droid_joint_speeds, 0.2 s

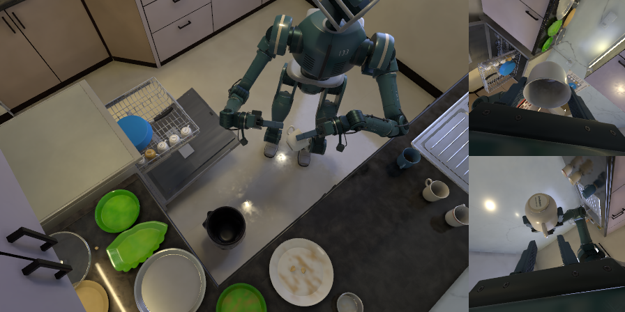R joints 44 22 -6 86 119 -84 -113, 502 -124 1161, -4 99 10, -48 7 -87, 40. L joints 65 26 -46 103 73 -53 -68, 531 -43 1152, 41 -86 -31, 48 -8 87, 75. Torso joints 386. Base. Camera 1131 -136 2158, -42 -11 -90, -26 97 0

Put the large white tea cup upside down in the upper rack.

[0.01, -0.15, -0.14, 0.13, -0.15, 0.20, 0.07, 0.63, -0.01, 0.00, 0.00, 0.00, -0.01, 0.00, 0.00, 0.41, 0.004, 0.000, 0.000, 0.00]
